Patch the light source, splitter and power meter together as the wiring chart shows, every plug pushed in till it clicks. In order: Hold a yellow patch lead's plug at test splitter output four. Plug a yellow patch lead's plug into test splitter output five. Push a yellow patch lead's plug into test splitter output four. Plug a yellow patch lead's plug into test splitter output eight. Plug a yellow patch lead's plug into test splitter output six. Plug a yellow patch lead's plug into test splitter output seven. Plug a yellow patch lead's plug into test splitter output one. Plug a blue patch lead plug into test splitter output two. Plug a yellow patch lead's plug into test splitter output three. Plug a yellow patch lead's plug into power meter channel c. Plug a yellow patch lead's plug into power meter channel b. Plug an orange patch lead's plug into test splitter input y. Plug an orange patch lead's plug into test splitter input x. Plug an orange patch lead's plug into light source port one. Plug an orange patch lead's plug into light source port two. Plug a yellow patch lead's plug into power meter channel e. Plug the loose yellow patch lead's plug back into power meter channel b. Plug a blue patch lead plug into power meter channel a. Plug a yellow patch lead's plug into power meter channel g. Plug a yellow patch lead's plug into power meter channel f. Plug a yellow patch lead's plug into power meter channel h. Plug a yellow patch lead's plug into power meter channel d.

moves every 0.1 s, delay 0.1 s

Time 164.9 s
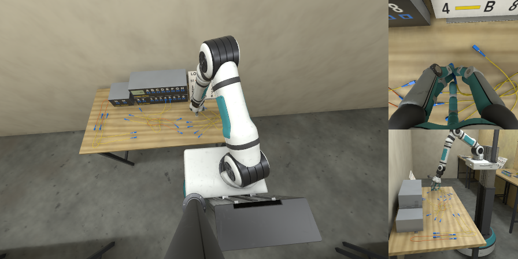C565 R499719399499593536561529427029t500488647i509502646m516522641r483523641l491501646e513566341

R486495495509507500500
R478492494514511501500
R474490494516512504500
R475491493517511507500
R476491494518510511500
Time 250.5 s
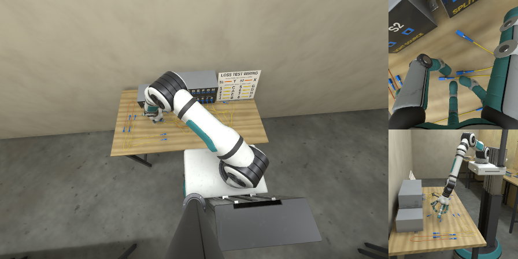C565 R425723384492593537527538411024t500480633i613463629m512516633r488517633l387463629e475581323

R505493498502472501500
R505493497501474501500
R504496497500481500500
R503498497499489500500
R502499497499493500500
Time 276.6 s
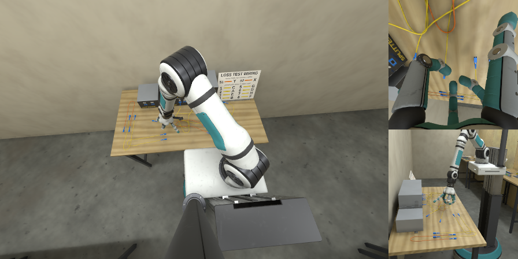C565 R443714364481597515417492445024t500480632i609465633m512516633r488516633l390464632e488562322

R490509486490512489500
R490509485493512487500l497499497
R490509485496511486500l496499496
R491509486499511485500
R491509486503511484500
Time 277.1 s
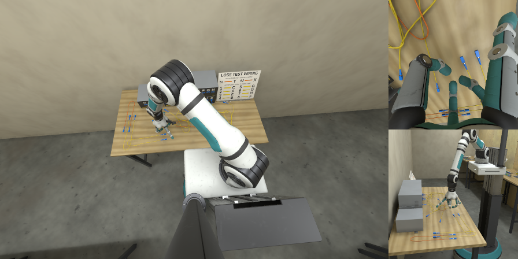C565 R438720357503600501406503465024t500480632i609465633m512516633r488516633l389464631e479571321

R491509486505510484500
R491508487506507487500
R493506489505504492500
R497504492503502496500
R499501496
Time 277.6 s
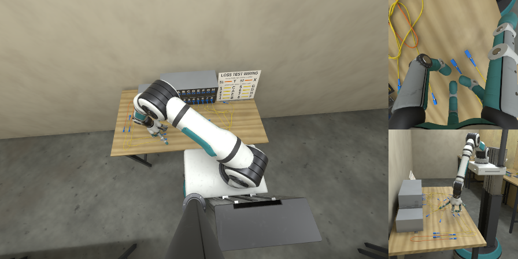C565 R434725351529596506406529481024t500480632i609465633m512516633r488516633l389464631e469583315

hold
hold
hold
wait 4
R500508499
R500517500500499500500
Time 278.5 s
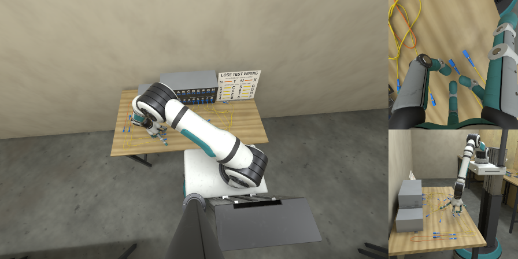C565 R433725350530595506406530482024t500480632i609465633m512516633r488516633l389464631e467585314

R501520500
R502519500
R501515500
R501510499
hold
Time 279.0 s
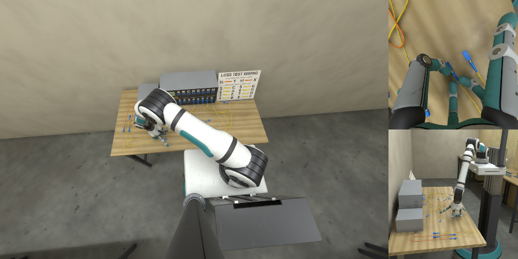C565 R433735350530595506407531481024t500480632i609465633m512516633r488516633l389464631e465592315

hold
hold
Rt500503500i504498496m498498500r502498500l498499498
Rt500505500m497497500r503496500
Rt500505500m497496500
Rt500501500m499500500r501500500
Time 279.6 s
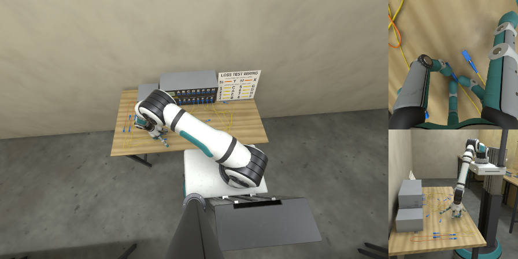C565 R433736350530595506407530481019t500483633i609464632m510514632r490514633l389464631e465593316

Rt500503498i502500498m498498498r502498498l501500500
Rt500504498i498501502m498497498r503497498l504501504
Rt500504498i495502504l507502506
R501499499i494502505l507502505
Ri494502504m497498498r502498498l506502505
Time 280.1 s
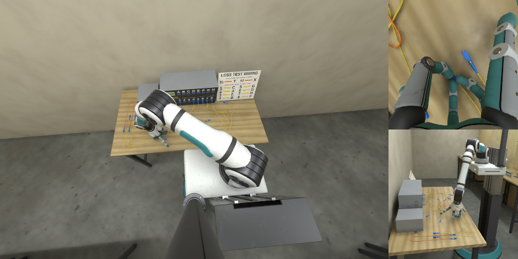C565 R433736350530595506407531481011t500487631i607465635m509511632r492511632l393465634e465593315

Ri494502504l506502504
Rl506502504
R501497500i494502503m497498499l503501502
R501493500i495502503l503501502
R501481499i495502503r502498499
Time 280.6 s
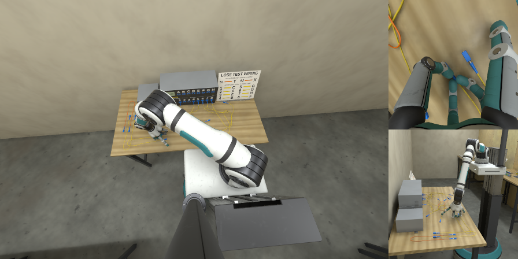C565 R433736350530595506407531481011t500487631i598468640m509510632r492511632l402468641e465593315

R501465499i495501502
R501465499i497501501
R501481499i500499500l499500499
Rt500501500i503499499m498499499
Ri504499498l498499498
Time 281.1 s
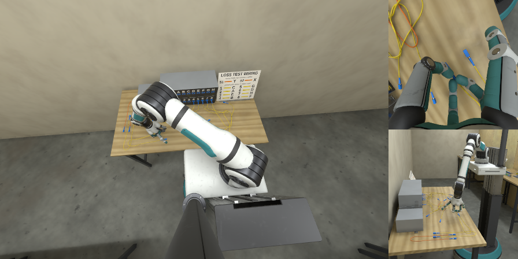C565 R433724350530595507407530481010t500487631i592470643m508510632r492511632l404469642e468583314

Ri504499497r501499499
Ri495502502l507502503
Ri486505507l513504507
Ri486505506m499500499l514505507
Ri486505506l514505506
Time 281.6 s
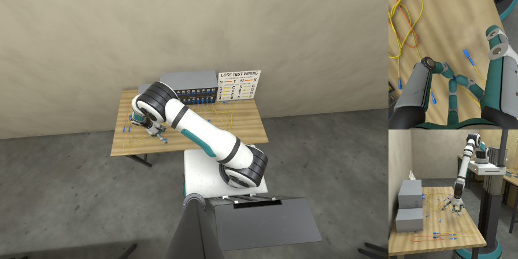C565 R433724350530595506407531481010t500487632i590471644m508510632r491511632l408470644e468583314

Ri485505505l515505505
Ri485505504l515505504
Ri485505503l515505503
Ri485505502l515505503
Ri485505501l515505502
